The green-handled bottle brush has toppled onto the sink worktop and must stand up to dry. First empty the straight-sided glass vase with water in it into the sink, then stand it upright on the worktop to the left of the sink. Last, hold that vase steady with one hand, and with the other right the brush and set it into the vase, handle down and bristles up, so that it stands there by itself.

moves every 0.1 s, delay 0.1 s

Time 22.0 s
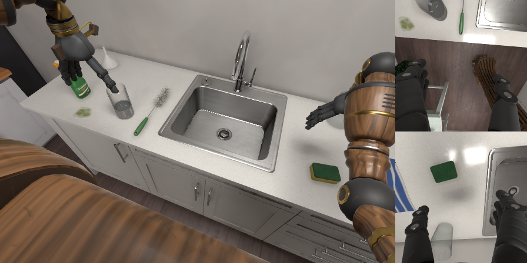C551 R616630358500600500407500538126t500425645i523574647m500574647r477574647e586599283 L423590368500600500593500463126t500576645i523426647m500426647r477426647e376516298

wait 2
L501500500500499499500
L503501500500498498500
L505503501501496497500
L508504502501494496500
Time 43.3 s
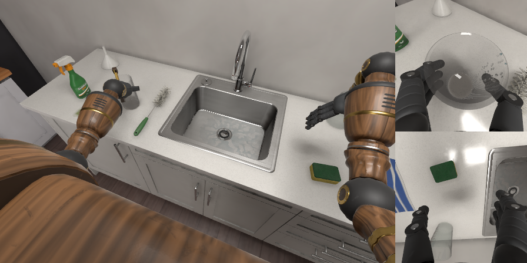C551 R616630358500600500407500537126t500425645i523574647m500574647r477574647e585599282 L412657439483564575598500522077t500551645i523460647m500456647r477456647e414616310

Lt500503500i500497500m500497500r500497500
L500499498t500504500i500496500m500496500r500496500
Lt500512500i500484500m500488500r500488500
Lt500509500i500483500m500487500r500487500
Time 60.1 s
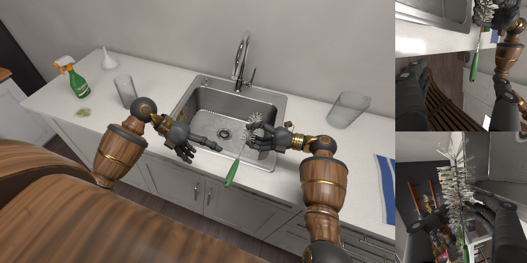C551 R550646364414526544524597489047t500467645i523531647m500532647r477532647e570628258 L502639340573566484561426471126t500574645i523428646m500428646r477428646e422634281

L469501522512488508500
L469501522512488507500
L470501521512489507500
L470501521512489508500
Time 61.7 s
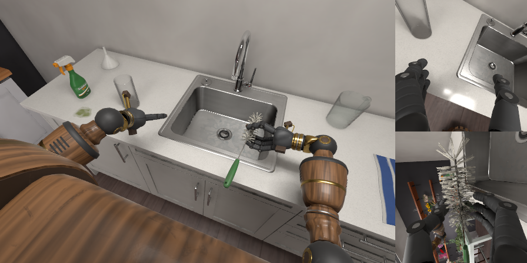C551 R550646364414526544524597489047t500467645i523531647m500532647r477532647e570628258 L447644384516568572598482495126t500574645i523428646m500428646r477428646e381609277

L466511536512489508500
L466513536512489507500
L467513536512489507500
L468512535511489507500
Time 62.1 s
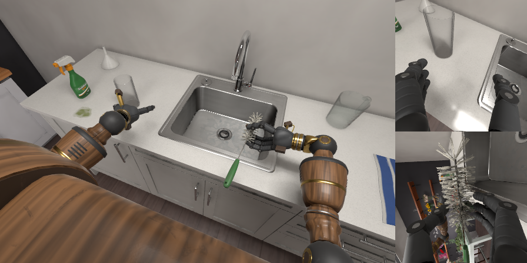C551 R550646364414526544524597489047t500467645i523531647m500532647r477532647e570628258 L431649399497555584599493509126t500574645i523428646m500428646r477428646e388616277

L470512532510490507500
L477510525508492505500
L485506517505494503500
L492503508503497502500
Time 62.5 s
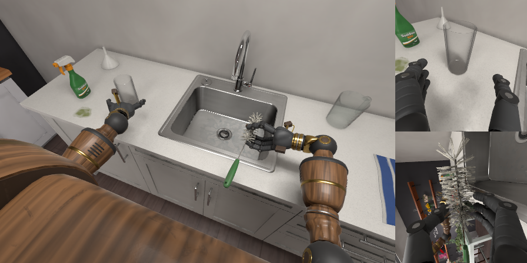C551 R550646364414526544524597489047t500467645i523531647m500532647r477532647e570628258 L420653411483543589598499520126t500574645i523428646m500428646r477428646e398623280

hold
L500500499
hold
L500500502t500496500i500505500m500505500r500505500
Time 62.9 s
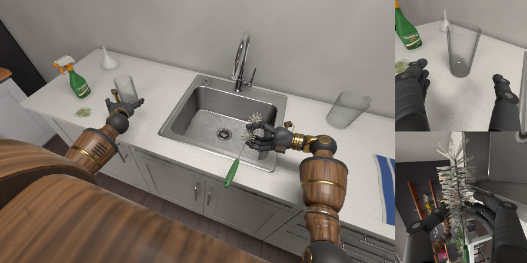C551 R550646364414526544524597489047t500467645i523531647m500532647r477532647e570628258 L418654414480541589598500522126t500574645i523428646m500428646r477428646e400624281

L498502513t500495500m500506500
L495503524i500505500m500505500r500505500
L493504534t500497500i500505500m500504500r500505500
L492504538t500497500m500503500
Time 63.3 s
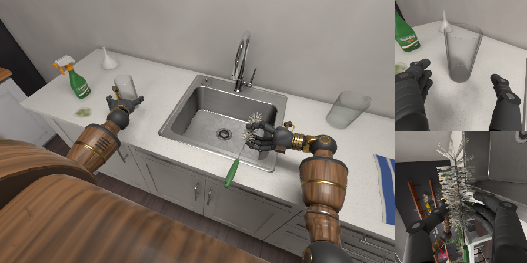C551 R550646364414526544524597489047t500467645i523531647m500532647r477532647e570628258 L417654419480540589598500522118t500569645i523433647m500434647r477433647e403624286

L493503535t500497500r500502500
L493501530i500499500
L494500525t500497501i500502501m500503501r500503501
L495500520t500499500i500500499m500500499r500499500
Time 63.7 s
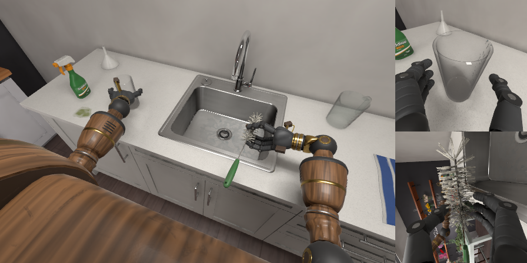C551 R550646364414526544524597489047t500467645i523531647m500532647r477532647e570628258 L413656436480541589598500522111t500566646i523437647m500437647r477437647e412623298

L497500511t500497500i500502500m500502500r500502500
L499499503t500500499i500499500m500499500r500499500
Lt500500499i500499500
hold
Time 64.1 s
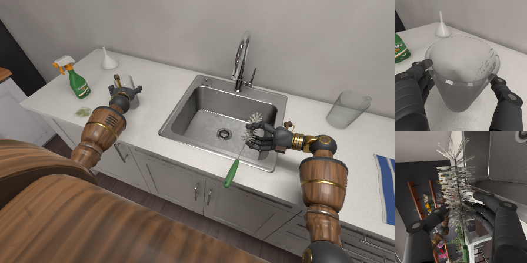C551 R550646364414526544524597489047t500467645i523531647m500532647r477532647e570628258 L413656440480541589598500522108t500564645i523437647m500438647r477438647e415621303

hold
hold
Lt500492500i500508500m500508500r500507500
Lt500488500i500512500m500512500r500511500
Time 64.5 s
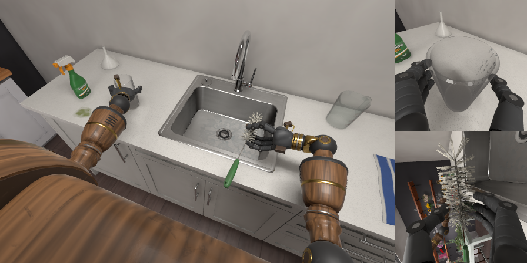C551 R550646364414526544524597489047t500467645i523531647m500532647r477532647e570628258 L413656440480541589598500522109t500564645i523438647m500438647r477437647e415621303

Lt500489500i500512500m500511500r500511500
Lt500493500i500512500m500511500r500511500
Lt500495500i500512500m500512500r500511500
Lt500495500i500512500m500512500r500511500
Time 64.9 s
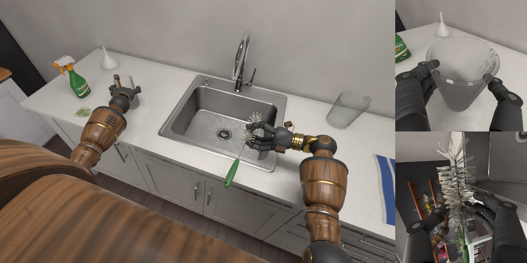C551 R550646364414526544524597489047t500467645i523531647m500532647r477532647e570628258 L412656440480541589598500522084t500553645i523453647m500451647r477451647e415621303

Lt500493500i500505500m500498500r500497500
Lt500502500i500499500m500500499r500499500
Lt500491500i500504499m500506499r500505499
Lt500481499i500511499m500512499r500512499
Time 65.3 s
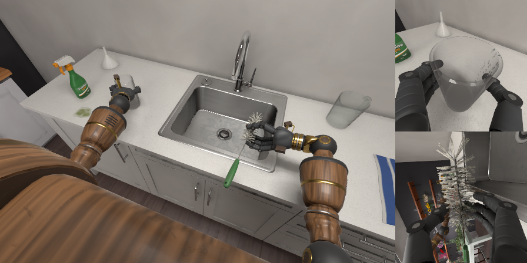C551 R550646364414526544524597489047t500467645i523531647m500532647r477532647e570628258 L413656440480541589598500522081t500552645i523457647m500454646r477453647e415621303

Lt500473497i500515498m500515499r500515498
Lr500514499
Lt500471497i500517498m500518499r500517499
hold
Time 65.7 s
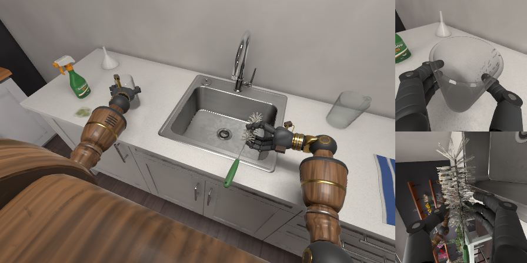C551 R550646364414526544524597489047t500467645i523531647m500532647r477532647e570628258 L413656440480541589598500522077t500550645i523459646m500456646r477456646e415621303

hold
R500495498503501499500 L501487497t500471496
R500489496506501498500 L504475493
R499482492509501497500 L513471482501505500500
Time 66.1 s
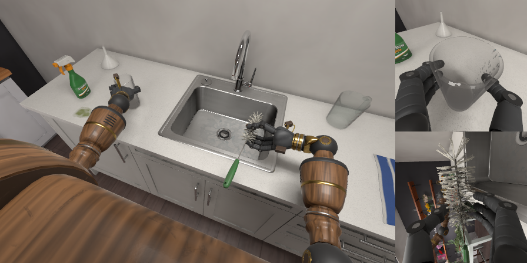C551 R550645363415526545525597492047t500467645i523531647m500532647r477532647e570628257 L413654439480541589597500522076t500550645i523460646m500456646r477456647e414621302

R499477490511501496500 L524477469501511500500
R499475489513501496500 L531486460500514500500
R499474490514501496500 L535493458500516500500
R500475491514501495500 L536499459500517500500
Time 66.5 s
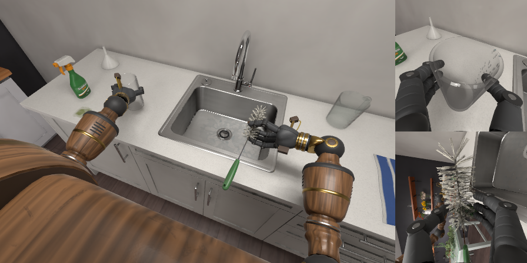C551 R550635360417523551531595508047t500467645i523531647m500532647r477532647e568631252 L424646426494541591600500507076t500550645i523460646m500456647r477456647e404621293

R500475491514501495500 L536499460500517499500
R500475491514501496500 L536499459500517499500
R499475490514501496500 L536498458501517500500
R499475490513502495500 L536498458501517500500
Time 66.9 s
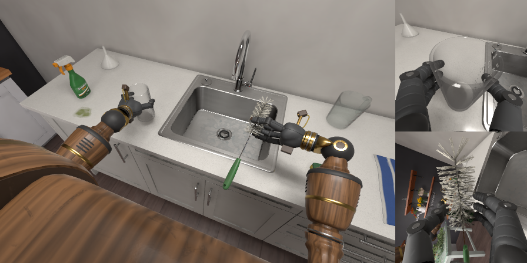C551 R550624357419517557538588527047t500467645i523531647m500532647r477532647e566634246 L440647408516541590598500482076t500550645i523460646m500456647r477456647e394620279

R500474490513502495500 L537498459500518500500
R500474490514501496500 L538499461500518500500
R499475491514501496500 L539499463500518499500
R499475491514501495500 L540500464500518499500
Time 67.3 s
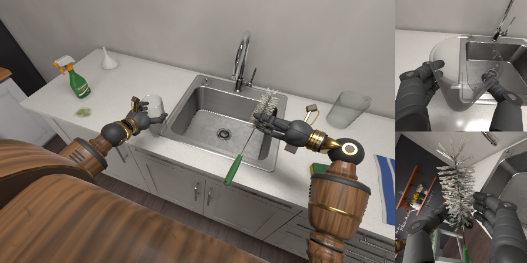C551 R550613353422511562545578543047t500467645i523531647m500532647r477532647e565636243 L457647391538541583591501458076t500550645i523460646m500456647r477456647e389619271

R500476491514501495500 L541499465500519499500
R500476491514501496500 L543499467500519500500
R499475490513501496500 L544499469500519500500
R499474490513501495500 L545499470500519499500
